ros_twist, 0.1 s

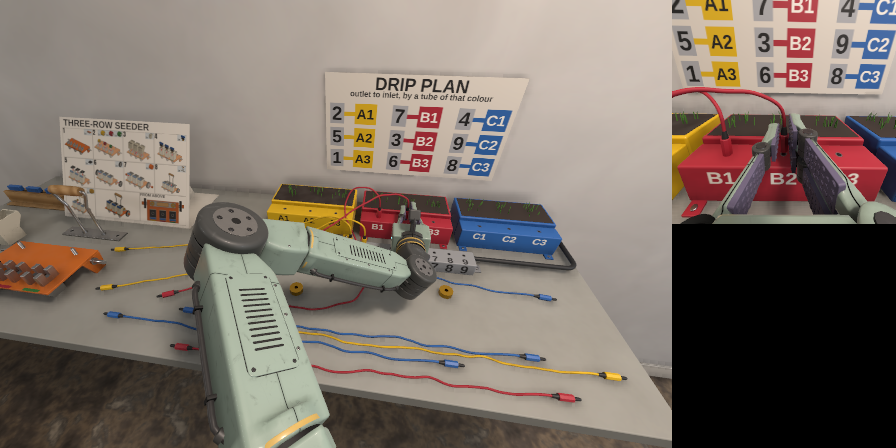R 899 -76 96, 100 0 -5, 0 -100 1, 11. Base. Head 9 38. Camera 240 14 552, 78 12 -62, 16 -99 0

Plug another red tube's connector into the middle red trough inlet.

twist: {linear: {x: 0.002, y: 0.000, z: -0.075}, angular: {x: -0.04, y: 0.16, z: 0.00}}
gripper: {position: 0.000}
cmd_vel: {linear: {x: 0.000, y: 0.000}, angular: {z: 0.00}}
head: {pan: 0.00, tilt: 0.00}
